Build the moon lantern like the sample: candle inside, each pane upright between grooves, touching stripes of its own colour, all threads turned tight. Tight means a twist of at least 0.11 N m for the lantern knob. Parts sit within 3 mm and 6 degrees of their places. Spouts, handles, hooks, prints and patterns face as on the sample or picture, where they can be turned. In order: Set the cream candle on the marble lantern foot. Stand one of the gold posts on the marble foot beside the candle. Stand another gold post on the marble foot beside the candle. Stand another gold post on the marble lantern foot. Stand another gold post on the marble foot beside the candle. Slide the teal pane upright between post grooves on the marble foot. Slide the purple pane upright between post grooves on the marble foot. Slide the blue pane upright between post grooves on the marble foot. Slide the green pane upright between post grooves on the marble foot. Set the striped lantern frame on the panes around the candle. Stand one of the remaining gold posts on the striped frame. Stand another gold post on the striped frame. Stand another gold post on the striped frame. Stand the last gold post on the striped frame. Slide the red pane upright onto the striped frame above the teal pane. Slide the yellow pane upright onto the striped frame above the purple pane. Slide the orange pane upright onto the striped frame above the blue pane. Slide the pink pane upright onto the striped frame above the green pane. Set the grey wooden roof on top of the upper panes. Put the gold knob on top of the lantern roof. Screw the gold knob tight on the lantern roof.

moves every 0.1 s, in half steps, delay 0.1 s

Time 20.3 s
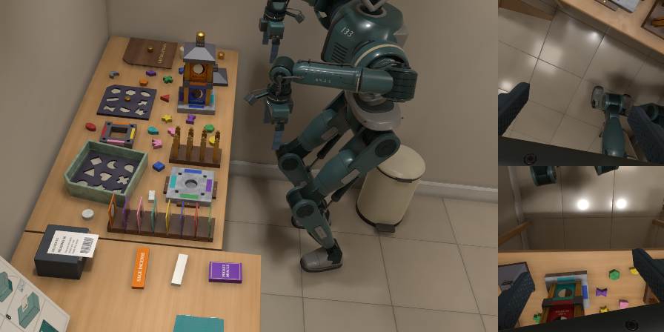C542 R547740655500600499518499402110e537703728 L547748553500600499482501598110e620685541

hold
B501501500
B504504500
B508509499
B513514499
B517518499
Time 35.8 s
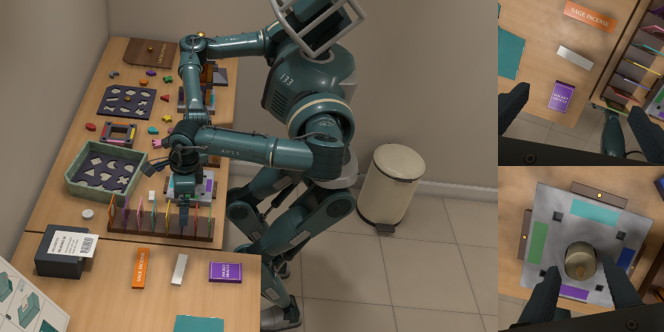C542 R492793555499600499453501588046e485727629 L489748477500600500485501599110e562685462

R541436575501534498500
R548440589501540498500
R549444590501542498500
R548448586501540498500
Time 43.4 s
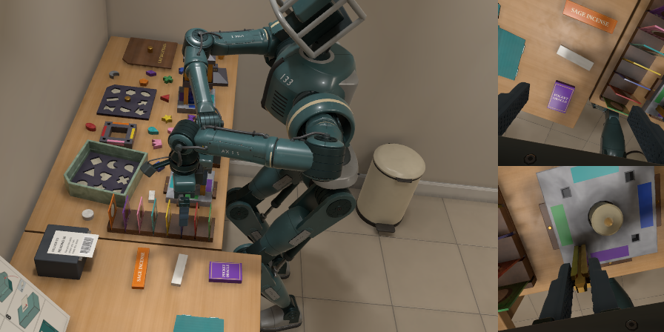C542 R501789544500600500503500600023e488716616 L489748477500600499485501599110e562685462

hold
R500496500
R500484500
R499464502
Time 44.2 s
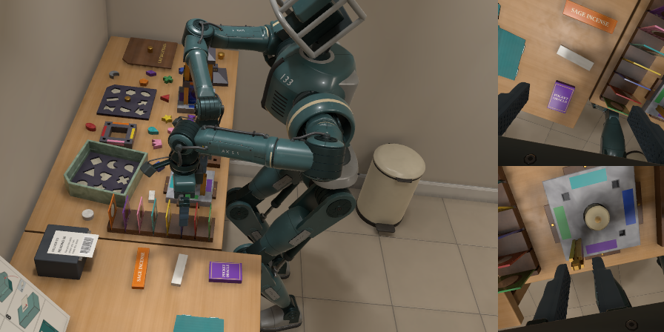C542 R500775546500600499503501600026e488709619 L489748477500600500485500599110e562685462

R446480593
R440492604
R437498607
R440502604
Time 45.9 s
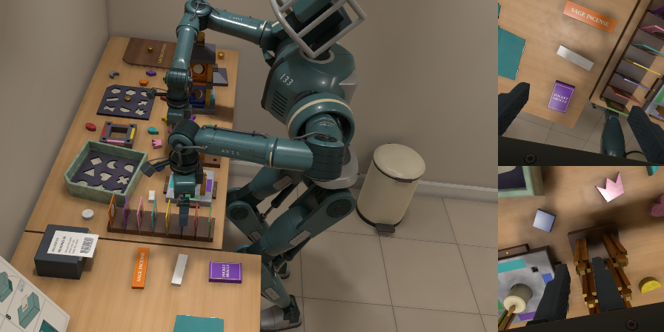C542 R476784587500600500503500600026e485712660 L489748477500600499485501599110e562685462

hold
hold
hold
hold
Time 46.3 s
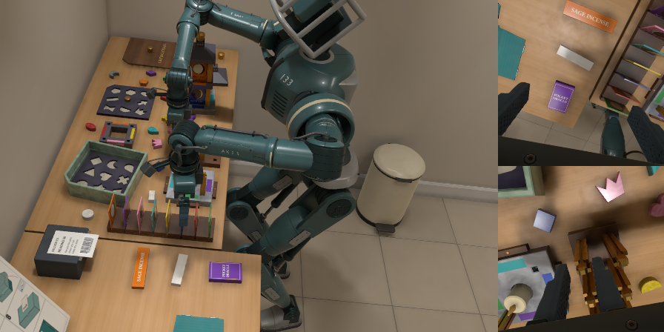C542 R476784586500600500503500600026e486707658 L489748477500600499485501599110e562685462

R500502500
R500512500499500502500
R500524503
R500530503
R499528502
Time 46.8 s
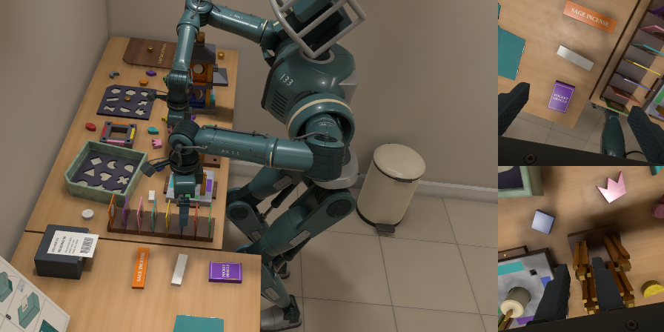C542 R476787587499600499503501600026e485708658 L489748477500600499485501599110e562685462

R500518500
R500506500
hold
hold
R500500500500500500474
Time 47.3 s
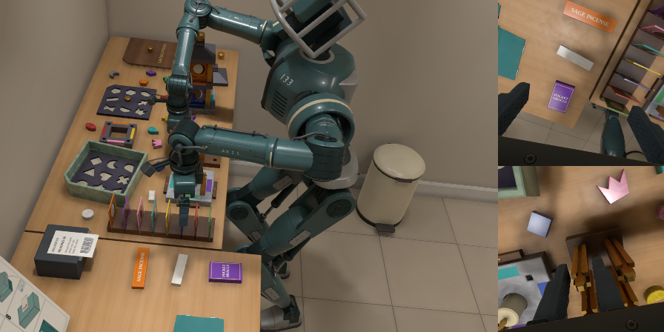C542 R476790587499600499503501600026e485710658 L489748477500600499485501599110e562685462

hold
hold
hold
R500492500
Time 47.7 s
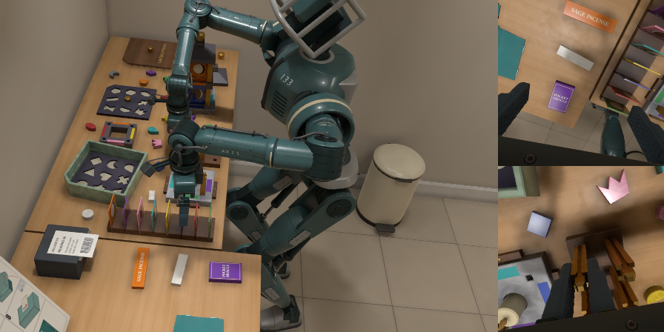C542 R476790587499600499503501600015e485710658 L489748477500600499485501599110e562685462

R500478500
R500460494
R502444486e504468493
R506450463e500468469
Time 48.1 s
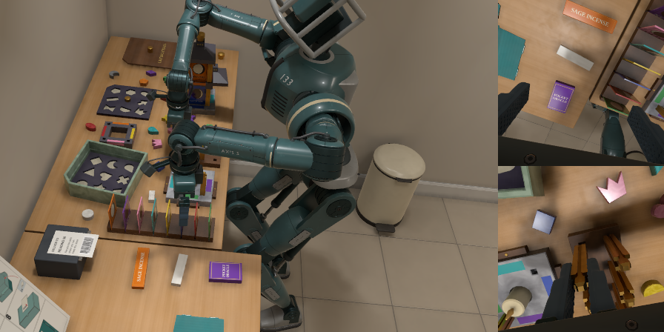C542 R476784586499600499503501600015e485708658 L489748477500600499485501599110e562685462

R509474431
R512498403
R512510384
R514514380
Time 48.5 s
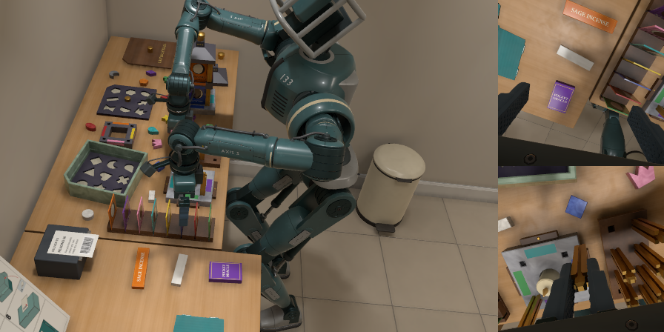C542 R478780570500600500503500600015e485705646 L489748477500600499485501599110e562685462

R514514383
R512512403
R508508433
R503506463
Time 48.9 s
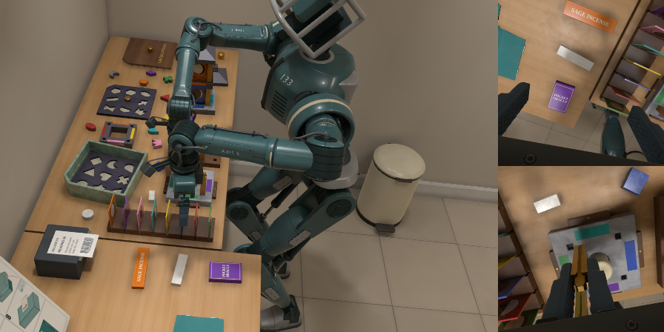C542 R481782547500600500503500600015e487709622 L489748477500600499485501599110e562685462

hold
R500500497
hold
hold
R499508502
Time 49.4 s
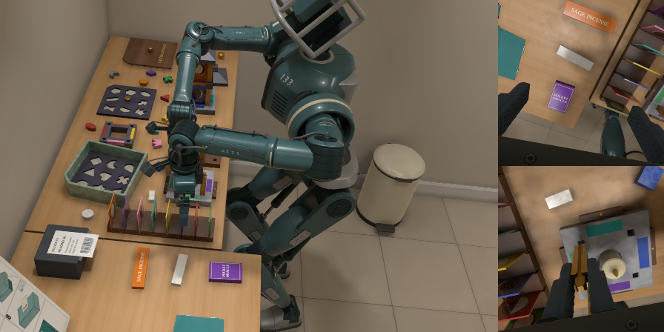C542 R481783544500600499503501600015e488711618 L489748477500600499485501599110e562685462

R499516502
R499522502
R499522502
R499522502
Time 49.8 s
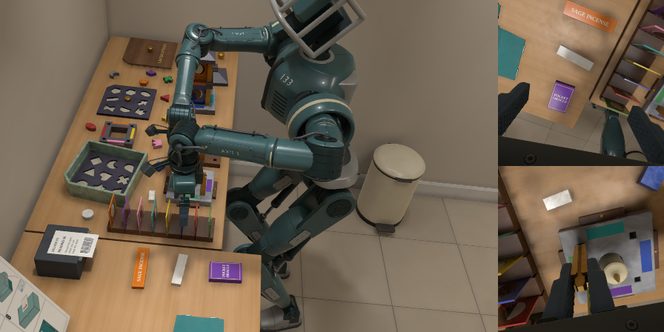C542 R481786544500600499503501600015e488712618 L489748477500600499485501599110e562685462

R500518500
R500510500
hold
hold
R500500500
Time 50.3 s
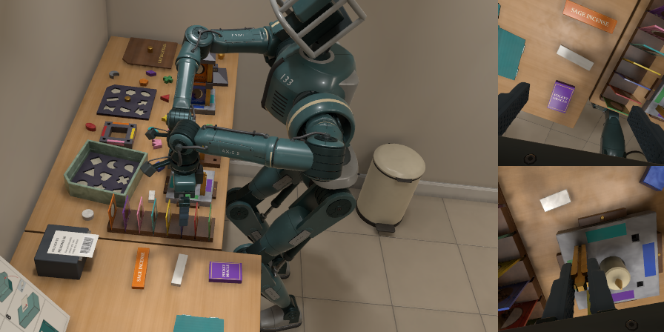C542 R481789544499600499503501600015e488714617 L489748477500600499485501599110e562685462

hold
hold
hold
R500500500500500500511
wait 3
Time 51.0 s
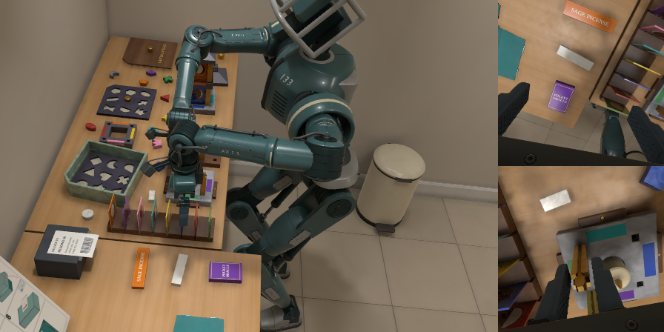C542 R481789545499600499503501600026e488714617 L489748477500600499485501599110e562685462

R500496500
R500486500
R500466500
R502440504
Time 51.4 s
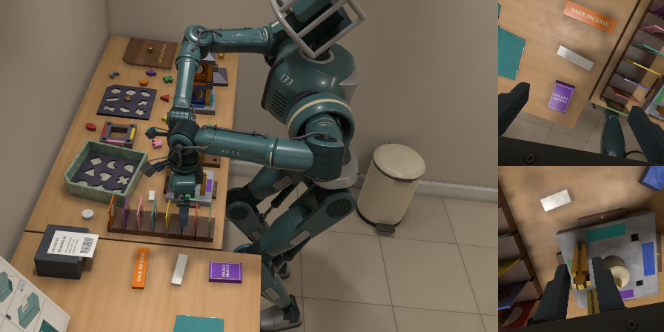C542 R481788544499600499503501600026e488713618 L489748477500600499485501599110e562685462

R507426516
R517428538
R528440563
R535456588
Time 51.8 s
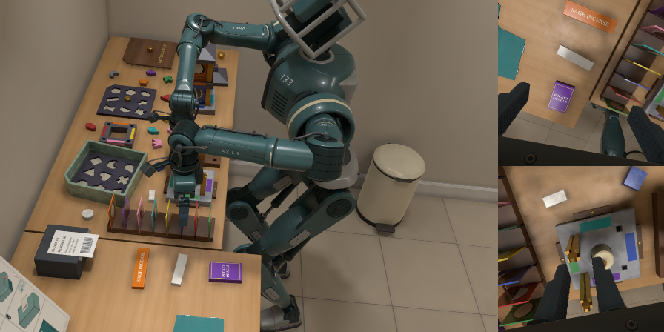C542 R483774548499600499503501600026e487705623 L489748477500600500485500599110e562685462

R542470602
R545476607
R545484604
R540506592
